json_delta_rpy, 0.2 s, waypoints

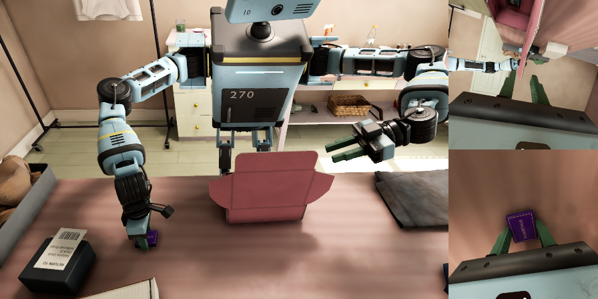R 588 -379 12, 1 0 -100, 100 4 1, 49. L 543 136 284, 2 -93 -37, 100 4 -4, 31. Base. Camera 1044 -178 687, -79 5 -61, 5 100 1

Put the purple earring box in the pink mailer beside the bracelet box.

{"right": {"position": {"x": 0.0, "y": 0.0, "z": 15.0}, "rotation": {"roll": 0.0, "pitch": 0.1, "yaw": -0.5}, "grip": 0.42}, "left": {"position": {"x": 0.3, "y": -0.1, "z": -0.1}}, "base": {"forward": 0.1, "left": 0.0, "turn_left": 0.0}}
